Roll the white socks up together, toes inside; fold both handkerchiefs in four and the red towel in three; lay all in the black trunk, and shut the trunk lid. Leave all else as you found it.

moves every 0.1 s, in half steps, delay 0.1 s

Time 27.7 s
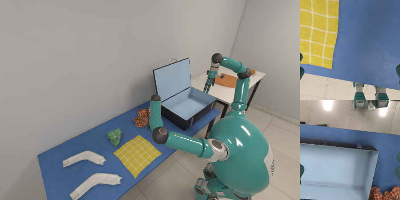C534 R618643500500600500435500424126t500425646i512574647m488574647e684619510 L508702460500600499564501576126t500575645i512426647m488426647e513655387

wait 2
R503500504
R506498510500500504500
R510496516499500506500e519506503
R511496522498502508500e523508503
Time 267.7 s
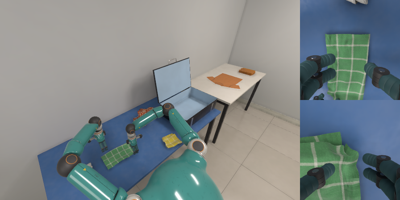C534 R465743430500600500552500414038t500471644i512526648m488526647e531660454 L413711413500600500441500581039t500529646i512472646m488472647e411645339

Rt500496501i500500499
R498510499t500501500i500496499m500496499
R496522500t500502500i500500499m500500499
R495530502t500504499i500497499m500497499
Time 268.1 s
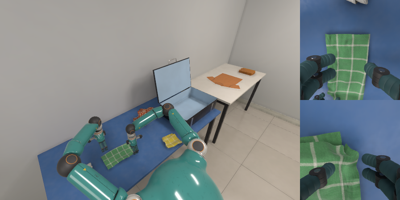C534 R464745430500600500552500414035t500472645i512524647m488524647e530661454 L413711413500600500441500581039t500529646i512472646m488472647e411645339

R493530501t500509498i500493498m500493498
R496522500t500511497i500491497m500491497
Rt500499502i500503501m500503501
Ri500507502
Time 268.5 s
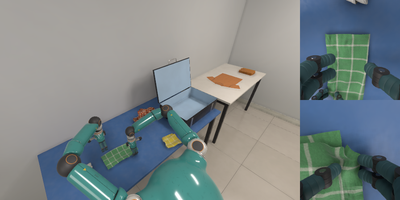C534 R463750430500600500552500414020t500481643i512517644m488518645e528664453 L413711413500600500441500581039t500529646i512472646m488472647e411645339

Rt500494502m500507502
hold
Rt500497500
Rt500501500i500497500m500497500
R499500502t500504500i500495500m500495500
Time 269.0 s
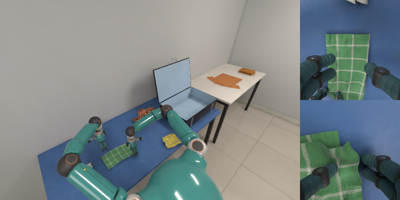C534 R463750430500600500552500414034t500474645i512525647m488525647e529664453 L413711413500600500441500581039t500529646i512472646m488472647e411645339

R498500504i500495500m500494500
R496502503t500504500i500495500m500494500
R496502503t500504500i500495500m500494500
R498500504t500504500i500495500m500494500
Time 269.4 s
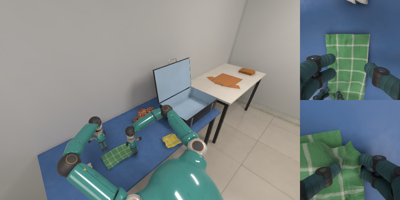C534 R463750431500600500552500414023t500479645i512519647m488518647e528664453 L413711413500600500441500581039t500529646i512472646m488472647e411645339

R497500505t500504501i500495500m500494500
Rt500504501i500495500m500494500
Rt500505500i500494500m500494500
Rt500506500i500494500m500494500
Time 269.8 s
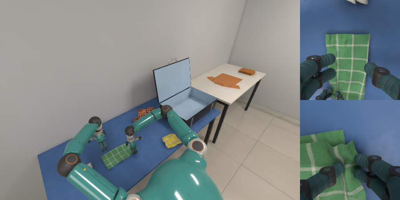C534 R462750432500600500552500414012t500484646i512513647m488511647e528664453 L413711413500600500441500581039t500529646i512472646m488472647e411645339

Rt500506500i500494500m500494500
Rt500505500i500494500m500494500
Rt500505500i500494500m500493500
Rt500506499i500494499m500494499
